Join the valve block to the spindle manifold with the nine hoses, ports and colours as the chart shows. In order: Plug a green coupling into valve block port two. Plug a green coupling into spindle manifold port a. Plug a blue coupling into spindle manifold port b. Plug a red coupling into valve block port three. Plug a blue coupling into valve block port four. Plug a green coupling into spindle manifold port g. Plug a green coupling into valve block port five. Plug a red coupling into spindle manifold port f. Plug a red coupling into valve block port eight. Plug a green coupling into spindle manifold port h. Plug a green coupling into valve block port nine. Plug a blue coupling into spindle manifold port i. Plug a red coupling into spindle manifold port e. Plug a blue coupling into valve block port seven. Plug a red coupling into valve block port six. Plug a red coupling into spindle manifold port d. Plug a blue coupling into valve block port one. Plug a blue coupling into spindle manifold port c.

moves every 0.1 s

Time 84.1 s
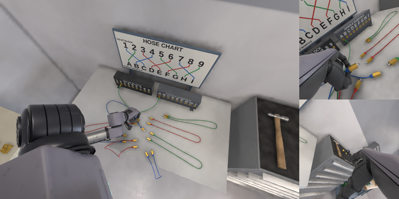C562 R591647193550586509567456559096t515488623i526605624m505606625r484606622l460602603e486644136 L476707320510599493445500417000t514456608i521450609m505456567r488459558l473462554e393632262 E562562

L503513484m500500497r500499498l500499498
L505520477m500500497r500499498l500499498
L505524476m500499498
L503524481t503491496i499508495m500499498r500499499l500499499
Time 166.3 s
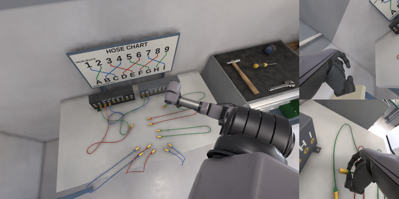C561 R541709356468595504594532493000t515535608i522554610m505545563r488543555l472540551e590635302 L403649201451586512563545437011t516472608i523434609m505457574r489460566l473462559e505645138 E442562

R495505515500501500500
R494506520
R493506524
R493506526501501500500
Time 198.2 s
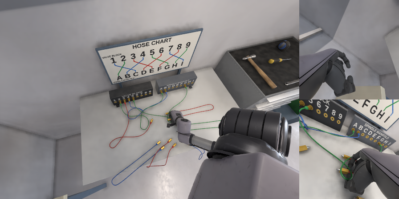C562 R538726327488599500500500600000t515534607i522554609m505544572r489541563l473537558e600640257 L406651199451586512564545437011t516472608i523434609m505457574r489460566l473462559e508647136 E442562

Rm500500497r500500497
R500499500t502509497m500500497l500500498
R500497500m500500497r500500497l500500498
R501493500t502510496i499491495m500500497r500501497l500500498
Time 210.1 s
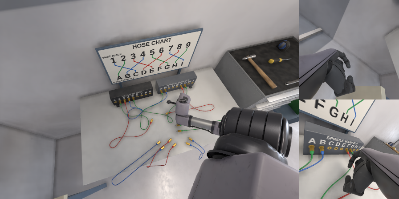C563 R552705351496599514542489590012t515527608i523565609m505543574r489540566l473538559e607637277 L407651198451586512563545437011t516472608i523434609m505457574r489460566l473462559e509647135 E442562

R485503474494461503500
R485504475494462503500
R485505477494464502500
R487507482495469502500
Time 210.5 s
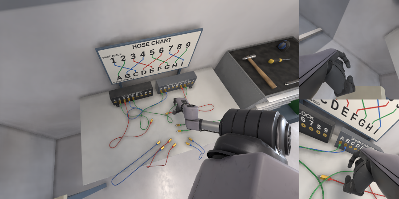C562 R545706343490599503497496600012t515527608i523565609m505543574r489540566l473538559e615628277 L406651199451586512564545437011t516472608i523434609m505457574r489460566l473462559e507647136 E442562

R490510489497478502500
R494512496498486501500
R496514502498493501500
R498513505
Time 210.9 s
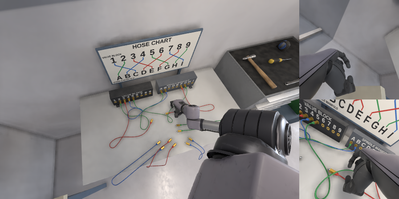C562 R541711341488599497474500597012t515527608i523565609m505543574r489540566l473538559e616627278 L406651199451586512564545437011t516472608i523434609m505457574r489460566l473462559e508647136 E442562

R499509504
R500505502
hold
hold
R500500500
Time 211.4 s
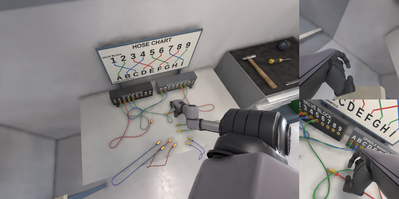C562 R541713341488599497474500597012t515527608i523565609m505543574r489540566l473538559e614629278 L406651199451586512564545437011t516472608i523434609m505457574r489460566l473462559e508647136 E442562

hold
R500502500500502500500
R502504499500506500500
R504507498500513500500
R505512497500520500500
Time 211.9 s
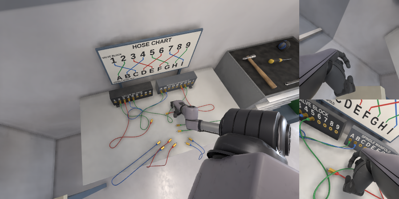C562 R542714341488599497480500598012t515527608i523565609m505543574r489540566l473538559e612631275 L406651199451586512564545437011t516472608i523434609m505457574r489460566l473462559e508647136 E442562

R505515497500522499500
R504517497500518499500
R503516499500511499500
R502515500500505500500
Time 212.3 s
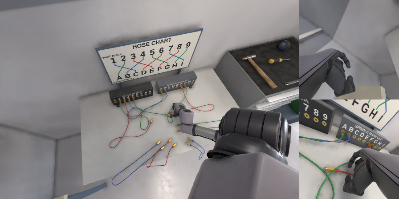C562 R544721340488599501508500600012t515527608i523565609m505543574r489540566l473538559e605637269 L406651199451586512564545437011t516472608i523434609m505457574r489460566l473462559e508647136 E442562

R500512500
R498508500
R495504499
R491501499
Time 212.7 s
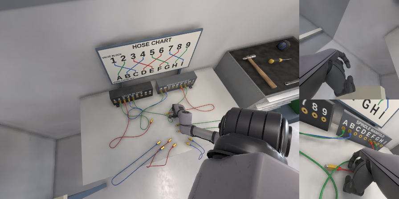C562 R544725340488599501509500600012t515527608i523565609m505543574r489540566l473538559e602640268 L406651199451586512564545437011t516472608i523434609m505457574r489460566l473462559e508647136 E442562

R488500498
R487500498
R487500498
R487500499
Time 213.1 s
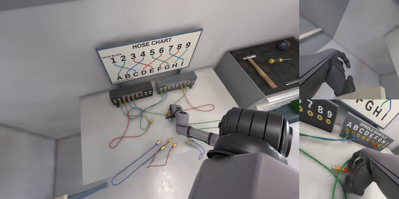C562 R538725339488599501509500600012t515527608i523565609m505543574r489540566l473538559e599642266 L406651199451586512564545437011t516472608i523434609m505457574r489460566l473462559e508647136 E442562

R487500499
R489500499
R494501499
R499501500
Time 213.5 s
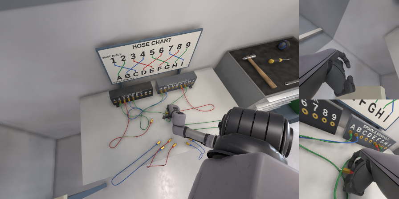C562 R534725339488599501509500600012t515527608i523565609m505543574r489540566l473538559e595644265 L406651199451586512564545437011t516472608i523434609m505457574r489460566l473462559e508647136 E442562

R503502501
R504502501
R503502501
R502502500
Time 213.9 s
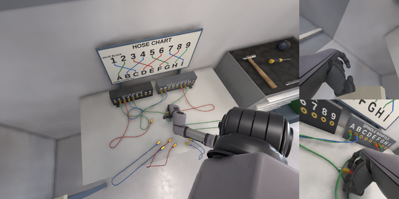C562 R535725339488599501509500600012t516527608i523565609m505543574r489540566l473538559e595644266 L406651199451586512564545437011t516472608i523434609m505457574r489460566l473462559e508647136 E442562

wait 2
R501500500t499501501
Ri500501501
R501501500
R501502500t499502500i500499500
Rt500505500i500495500
hold
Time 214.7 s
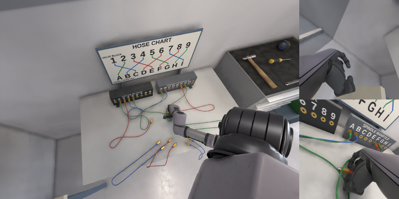C562 R535725339488599501509500600009t516529608i522563610m505543574r489540566l473538559e596644266 L406651199451586512564545437011t516472608i523434609m505457574r489460566l473462559e508647136 E442562

Ri500495500
Ri500495500
Ri500495500
Rt500502500i500495500
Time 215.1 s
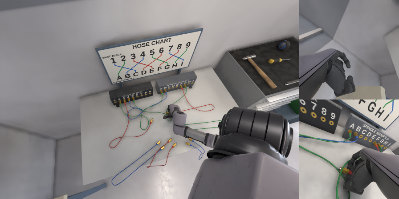C562 R535725339488599501509501600004t516531608i522557610m505543574r489540566l473538559e596644266 L406651199451586512564545437011t516472608i523434609m505457574r489460566l473462559e508647136 E442562

Rt500499500i500499500
Rt500504499i500496498m500500499r500500499l500500499
Rt500509497i499492496m500500497r500500497l500500497
Rt501511496i499490495
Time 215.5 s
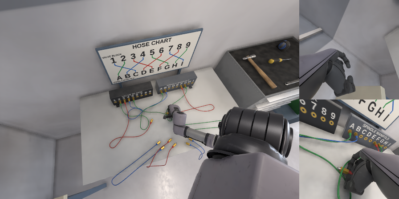C562 R535725339488599501509500600002t516532608i522555609m505543573r489540565l473538558e596644266 L406651199451586512564545437011t516472608i523434609m505457574r489460566l473462559e508647136 E442562

Rt501511496m500500497r500500497
Ri499492495m500500497r500500497l500500498
R500500500m500500497l500500498
R500498500m500500497r500500497l500500498
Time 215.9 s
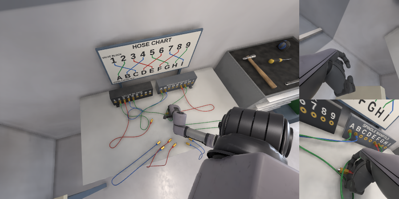C562 R535725339488599501509500600000t515534607i522554609m505543569r489540561l473538555e596644266 L406651199451586512564545437011t516472608i523434609m505457574r489460566l473462559e508647136 E442562

R500495500t502510496i499491495m500500497r500501497l500501498
R501491500
R503488501m500500497r500501498l500501498
R505486501
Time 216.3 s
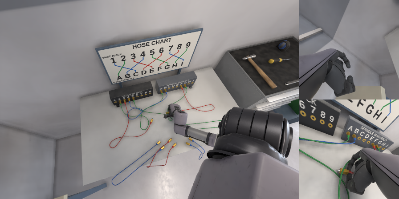C562 R536721340488599501509500600000t514534608i521554609m505543565r488541558l473539553e598643266 L406651199451586512564545437011t516472608i523434609m505457574r489460566l473462559e508647136 E442562

R509485502m500501497r500501498l500501498
R512484502
R510485504
R502485505
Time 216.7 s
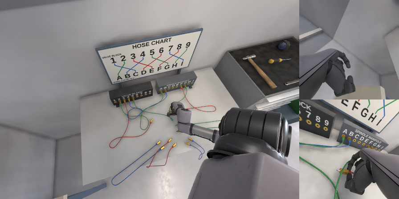C562 R540715341488599501509500600000t514534608i521554609m505544563r488542556l472540551e604638269 L406651199451586512564545437011t516472608i523434609m505457574r489460566l473462559e507647136 E442562

R489485506
R479486507
R479489506
R484493504
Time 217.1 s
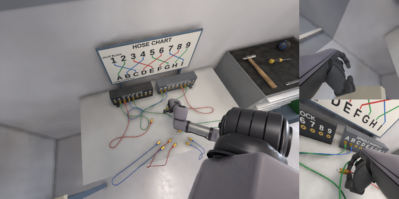C562 R533710343488599501509500600000t514534608i521554609m505544563r488542556l472540551e602640271 L406651199451586512564545437011t516472608i523434609m505457574r489460566l473462559e508647136 E442562

R493497501
R497499500
hold
hold
R503501500501500497500
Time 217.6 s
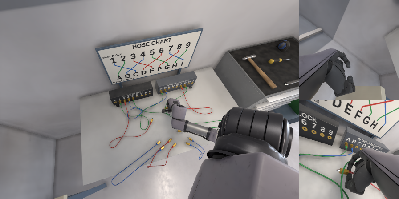C562 R532710343488599501509500600000t514534608i521554609m505544563r488542556l472540551e600641271 L406651199451586512564545437011t516472608i523434609m505457574r489460566l473462559e508647136 E442562

R507502500502500494500
R512504499503500490500
R516505499504500486500
R519506499504500483500
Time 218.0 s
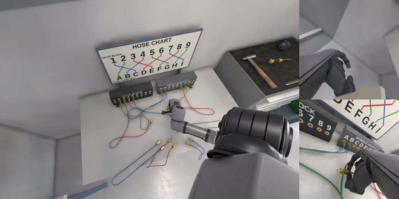C562 R537711343501600505509495599000t514534608i521554609m505544563r488542556l472540551e598643269 L406651199451586512564545437011t516472608i523434609m505457574r489460566l473462559e508647136 E442562

R520506499505501482500
R520506499505501482500
R519507498504500483500
R517506499504500485500
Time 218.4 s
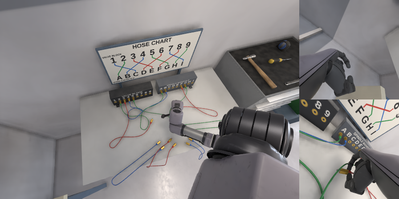C562 R546713343525596511507487599000t514534608i521554609m505544563r488542556l472540551e594645266 L406651199451586512564545437011t516472608i523434609m505457574r489460566l473462559e508647136 E442562

R515505500504500488500
R509503500502500492500
R505502500501500496500
R501501500
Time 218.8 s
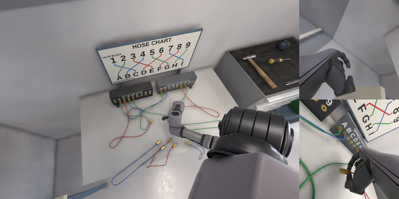C562 R550715343537592515505482598000t514534608i521554609m505544563r488542556l472540551e592646265 L406651199451586512564545437011t516472608i523434609m505457574r489460566l473462559e508647136 E442562

hold
hold
R500500500
R499500500t503512495i499489494r500501500l500501500
R496500500500504501500t503514494i499488493
